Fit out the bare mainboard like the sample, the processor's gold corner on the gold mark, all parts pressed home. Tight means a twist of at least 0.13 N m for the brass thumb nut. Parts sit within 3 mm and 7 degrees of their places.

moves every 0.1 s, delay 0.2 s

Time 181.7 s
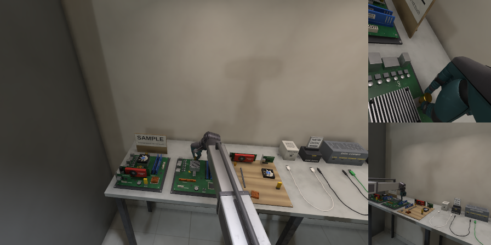C531 R516684453500600500451500587000t512535621i516560622m507533570r492528564l483531556e536632406

R501500501500510499500
R501500501500510499500
R501500500500507500500
R501500500500505500500
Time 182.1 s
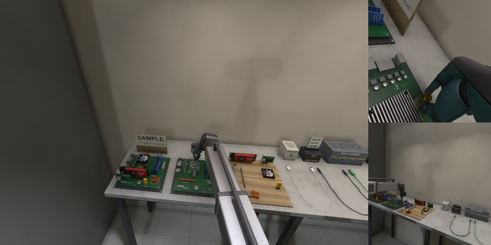C531 R516684453500600500465500594000t512535621i516560622m507533570r492528564l483531556e533632404

R501500501500504500500
R501500500500504500500t516535478i506470487
R501500500500504500500
R501500501500504500500
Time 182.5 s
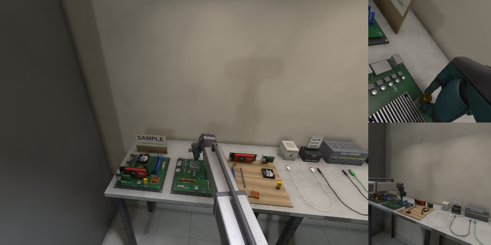C531 R516684454500600500470500595000t512535621i516560622m507533570r492528564l483531556e531632403

R501500501500505500500
R501500500500508500500
R501500500500508500500
R501500501500505499500
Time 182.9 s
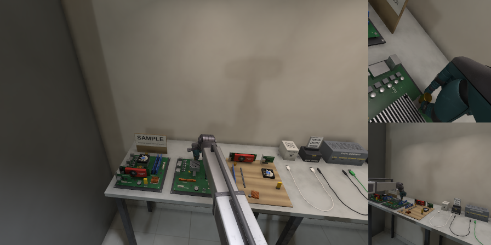C531 R516684454500600500476500597000t512535621i517560622m507533570r492528564l483531556e530632402

R501500501500504499500
R501500500500504500500t517535478
R501500500500504500500
R501500501500504500500
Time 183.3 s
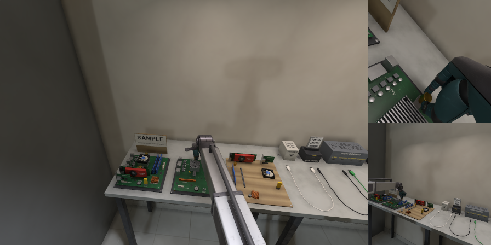C531 R516684454500600500484500599000t512535621i517561622m507533570r492528564l483531556e528632402

R501500501500506500500
R501500500500508500500
R501500500500507500500
R501500501499505500500
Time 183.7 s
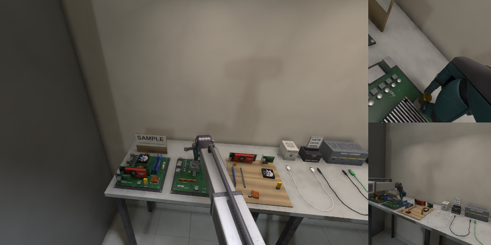C531 R516684454500600500490500600000t512535621i517560622m507533570r492528564l483531556e526632401

R501500501499504500500
R501500500500504500500
R501500500500504500500
R501500501500504500500
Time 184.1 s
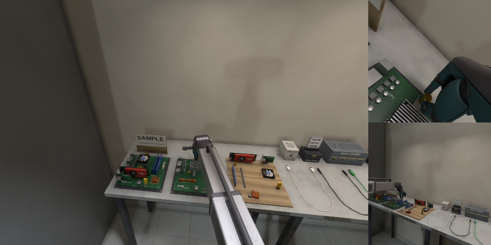C531 R516684454500600500497500600000t512535621i517561622m507533570r492528564l483531556e525632401

hold
hold
R501499500t516531482i504474489
Rt508514495i501489497r500500499
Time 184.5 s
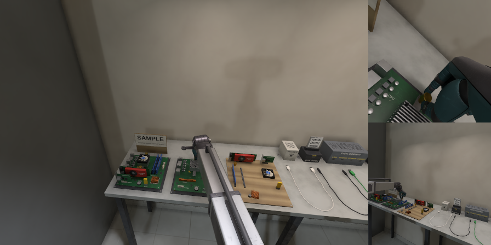C531 R516684454500600500500500600000t512535621i517561622m507533570r492528564l483531556e525632401

Rt500499500i499500500r500500501l500500501
Ri500501500r499500500l500500499
Rt500499500r500500499l500500499
Ri500499500r500500499l501500500
Rt501498499i500501500l500500501
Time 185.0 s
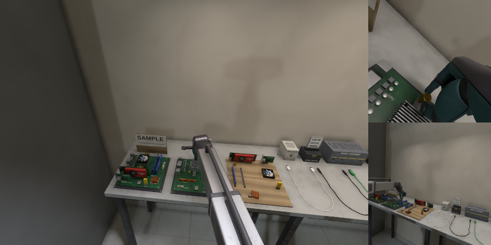C531 R516684454500600500501500600000t512533621i517563622m507533570r492528564l483531555e525632401

Rt501494499i499506500m500500504r500500503l500500503
Rt503493500i499507500m500502508r500500505l500500504
Rt502496501m500502509r500502508l500500507
R501497500500501500500t503496502i499501500r500501506l500500510
R502491500500502500500i499499500m499502505r499502507l499501507
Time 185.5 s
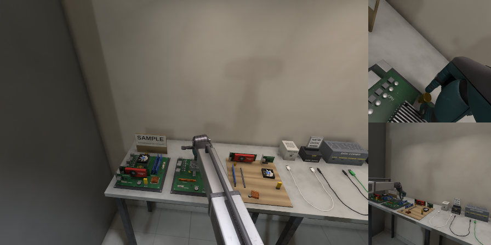C531 R516684454500600500501500600007t513530620i516569623m507534577r492529570l483531560e524632401

R508484499500506500500i499498500r499502504l499502504
R519479498500514500500m500501503r500501503l500501502
R529478497500522500500t500501500i500499500m500501503r500501502l500500504
R535482497500528500500
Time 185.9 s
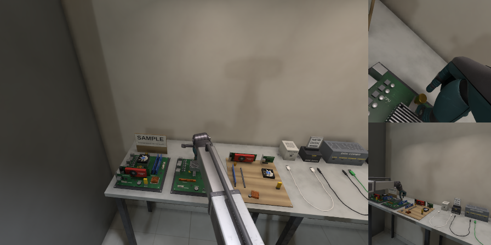C531 R520677453500600500512500599011t515526622i515568623m506536582r491531576l482532567e525627400

R539488497500531500500m500501502l500500502
R540492496500532500500m500500502
R540495496499532499500
R540497497499532499500m500500502
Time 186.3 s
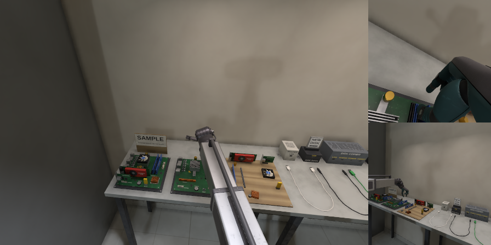C531 R534671452499600501549500587010t516527622i515568623m506537585r491532578l482532570e529621401

R540500497500532499500m500500501
R541502497500532499500
R540505497499531500500
R540507497499531500500
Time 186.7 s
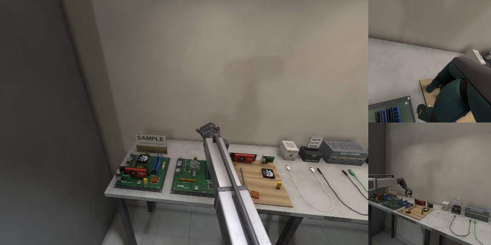C531 R551670450500600501584500554010t515527622i515568623m506536587r491532578l482532570e535621408

R539510497500531499500
R537515497500529499500
R529517498499523500500
R518516499499514500500
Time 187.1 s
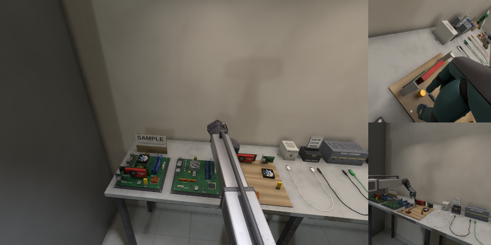C531 R570675449500600502600500504010t515527622i515568623m506536587r491532578l482532570e545625418

R508512500499507499500
R503506500
R501501500500500500500
hold
